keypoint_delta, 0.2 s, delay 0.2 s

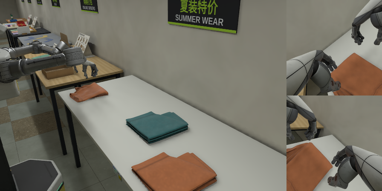R -438 593 1774, -5 100 4, 65 0 76, 41, tips 14 22 134, 25 80 135, 7 80 135, -12 80 131. L -543 593 1920, 3 100 -7, -93 1 -37, 41, tips 14 -22 134, 25 -79 135, 7 -79 135, -11 -79 132. Base. Camera 1587, -2 40 92, 100 4 0

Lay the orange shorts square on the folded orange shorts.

R514508515495499493502502498t499497500i500503500m500502500r500503500 L513507518491499498498502504t499503500i500497500m500497500r500497500 B500500500
